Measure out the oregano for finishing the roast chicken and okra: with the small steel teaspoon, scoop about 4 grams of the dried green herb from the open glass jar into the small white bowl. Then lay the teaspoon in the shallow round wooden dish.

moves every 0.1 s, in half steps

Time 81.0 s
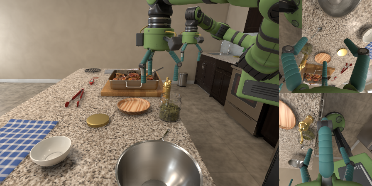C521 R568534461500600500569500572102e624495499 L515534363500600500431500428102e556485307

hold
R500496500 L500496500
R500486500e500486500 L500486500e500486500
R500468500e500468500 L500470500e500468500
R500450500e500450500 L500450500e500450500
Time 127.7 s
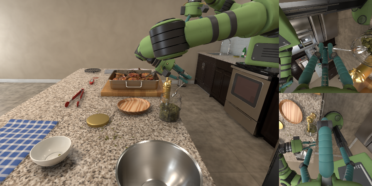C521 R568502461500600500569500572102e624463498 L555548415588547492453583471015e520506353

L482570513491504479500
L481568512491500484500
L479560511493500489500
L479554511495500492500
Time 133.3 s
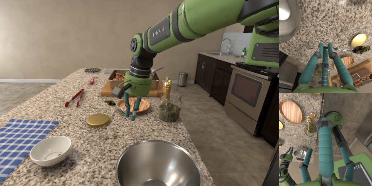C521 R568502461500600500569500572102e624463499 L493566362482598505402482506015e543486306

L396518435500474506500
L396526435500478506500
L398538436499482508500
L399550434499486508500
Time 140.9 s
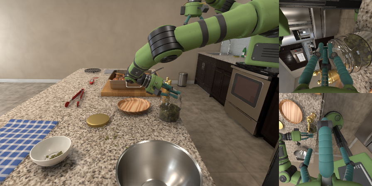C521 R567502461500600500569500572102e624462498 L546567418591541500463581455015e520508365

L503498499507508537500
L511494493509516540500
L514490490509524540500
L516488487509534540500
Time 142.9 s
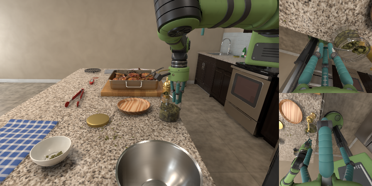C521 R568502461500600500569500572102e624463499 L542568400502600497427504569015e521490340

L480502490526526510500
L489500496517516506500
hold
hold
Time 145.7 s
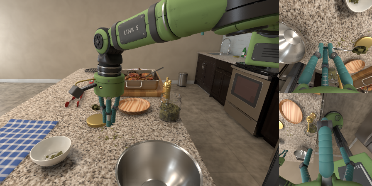C521 R568502461500600500569500572102e624463499 L477564349493600499406494534015e538489311

L416536440497462503500
L420550446497460503500
L424560452494458504500
L428566458490460503500e445512582
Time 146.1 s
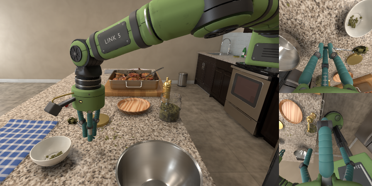C521 R568502461500600500569500572102e624463499 L466570341493600497402493516015e532490319

L435566463484462503500
L441554465477472500500
L447538469466482500500
L457520473452498497500
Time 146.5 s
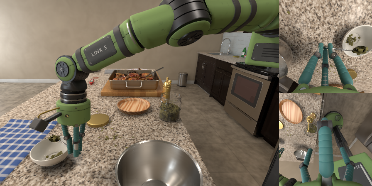C521 R567502461500600500569500572102e624463499 L456579335495598483400494499015e523494334

L466504476442512495500
L471488480432524493500
L474478484425534495500
L475472488420542495500e496532573
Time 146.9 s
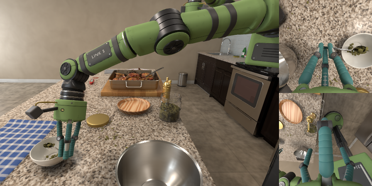C521 R567502461500600500569500572102e624463499 L451578331493587451401499512015e519501351

L474470490420548497500e501524549
L475472493423552501500e500520523
L472472496424556503500e504516506
L472474500427560507500e504514489
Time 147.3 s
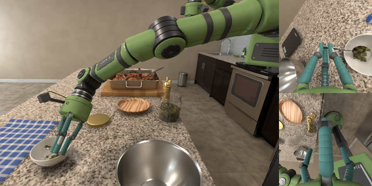C521 R567502461500600500569500572102e624463499 L448574330476560424408510537015e519504357

L471474504430562510500e506516479
L470474506434566511500e506516468
L471476508436568512500e510518461
L473478509440568511500e513518454
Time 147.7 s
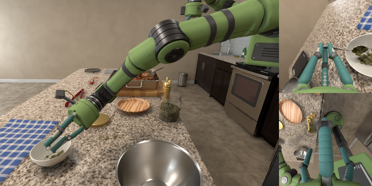C521 R568502461500600500569500572102e624463499 L443570331447530421424523560015e520506353

L474480512444566511500e512520457
L479484511452560509500e514516456
L481486512459552508500e511516466
L486490510469542508500e512510468
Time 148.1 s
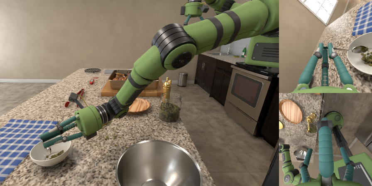C521 R568502461500600500569500572102e624463499 L440568333423508437443538573015e522509347

L488492508478532507500e509508478
L494496504486520503500e506506483
L497498503
hold
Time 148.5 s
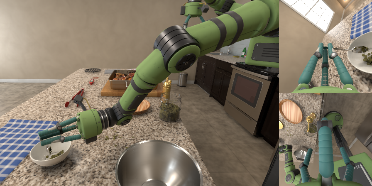C521 R568502461500600500569500572102e624463499 L439567333416502445451542576015e524510344

hold
hold
hold
hold
hold
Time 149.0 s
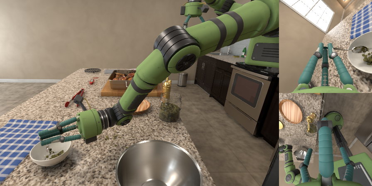C521 R568502461500600500569500572102e624463499 L439567333416502445451543576015e524510344

hold
hold
hold
hold
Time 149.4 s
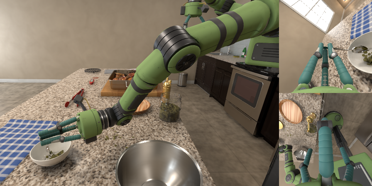C521 R568502461500600500569500572102e624463499 L439567333416502445451543576015e524510344

hold
hold
hold
hold
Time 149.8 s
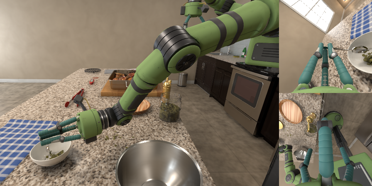C521 R568502461500600500569500572102e624463499 L439567333416502445451543576015e524510344

hold
L502498501
L512488507505494498500
L527476514511484493500
L552454526522470487500
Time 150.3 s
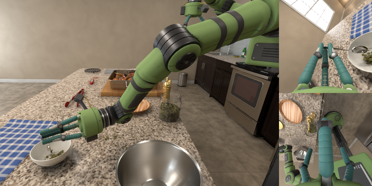C521 R567502461500600500569500572102e624463499 L440566334418504444450542576015e523509343

L576434537530458482500
L597416548537448476500
L609408556541442471500
L619412564542440469500
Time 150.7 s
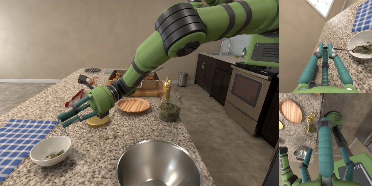C521 R568502461500600500569500572102e624463499 L453555340434523428437535569015e523499337

L626422569541440466500
L624446573534444468500e485456529
Re500500500 L619466575528448470500e479440550
Re500500500 L618480577521452472500e476424570
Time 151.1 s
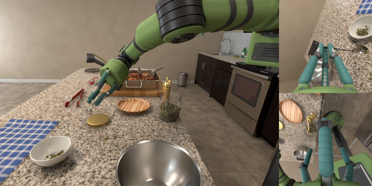C521 R568502461500600500569500572102e624463499 L471545351463547420424534556015e522492339

L628488585521448472500e478420580
L642490593522444470500e484430577
L654494601523440468500e489444575
L659496605525438467500e493466559
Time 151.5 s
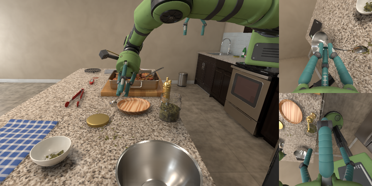C521 R567502461500600500569500572102e624463498 L491544364492560421417540539015e519481350

L661498606525438467500e495480547
L660498608527436468500e497488537
L660500608527438468500
L658498609525436467500
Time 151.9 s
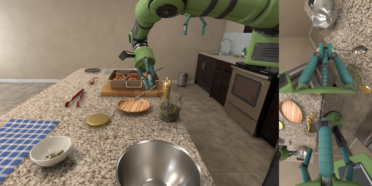C521 R568502461500600500569500572102e624463499 L515544380526569433415550519015e518478356

L651498609524434464500
L643496608521432463500
L633496606519430460500
L623496604516430459500
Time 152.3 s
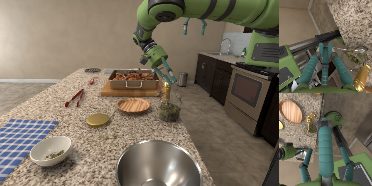C521 R568502461500600500569500572102e624463499 L537544396558568455423564498015e518482357

L612500600512430457500
L594508591507436458500
L567524577502446462500
L539544560496460466500e499548525
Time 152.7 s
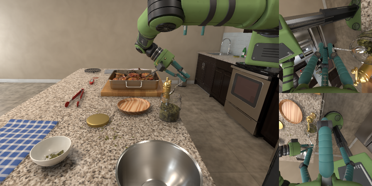C521 R568502461500600500569500572102e624463499 L552544409580557479440578481015e518488357

L512562543492474471500
L494572528490486475500
L484572520491494479500
L482568514493498485500
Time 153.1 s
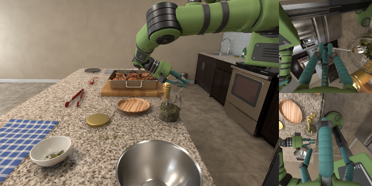C521 R568502461500600500569500572102e624463498 L554554416590541489457585470015e518496363

L481560512493500489500
L481552512497500492500
L481546512
L481540512500500500500
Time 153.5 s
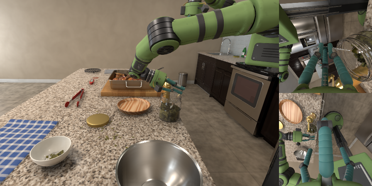C521 R568502461500600500569500572102e624463498 L551562418593536488462587467015e519504370

L481536510503500508500
L484530509508500514500
L486524508511500521500
L490516505514500525500
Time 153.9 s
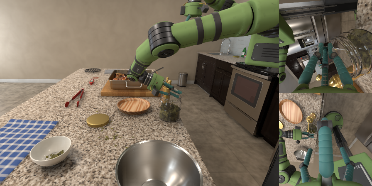C521 R567502461500600500569500572102e624463498 L548568420591541489458586470015e520506373

L493506502515504529500
L499500497516508532500
L505492493517516534500
L509490488519524535500
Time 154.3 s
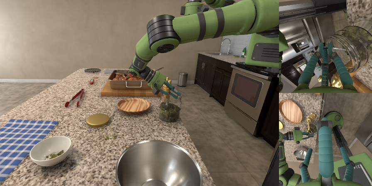C521 R568502461500600500569500572102e624463499 L547568419583555490444580478015e519501368

L512486481518532537500
L513486477518540537500e493448489
L511488470517548539500e495450490
L511492466517552539500e497452492
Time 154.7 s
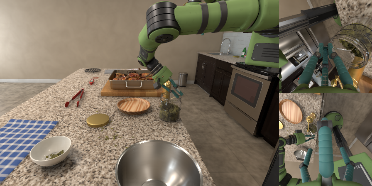C521 R568502461500600500569500572102e624463499 L549566416568572482427568498015e517493365

L508494462521552540500
L506498462523552541500
L502500462526550540500
L498502461527550540500
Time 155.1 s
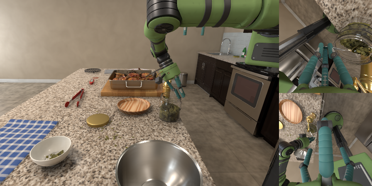C521 R568502461500600500569500572102e624463499 L550566411544586475417550527015e517487361

L491506460530548539500
L488508463533548538500
L485510466535546537500
L482510470538544536500
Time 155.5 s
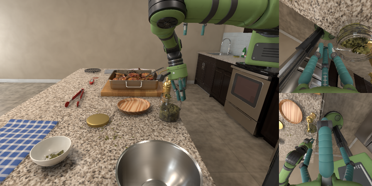C521 R568502461500600500569500572102e624463499 L549567405523596481419529551015e518485353

L480508473538540534500
L481504478539536528500
L484502485533528521500
L486500491525520514500
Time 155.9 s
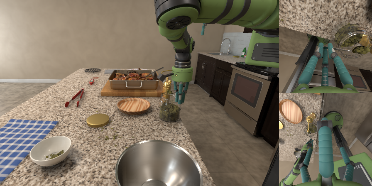C521 R568502461500600500569500572102e624463499 L546568401503600498429504570015e521486340

L491500495516512508500
hold
hold
hold
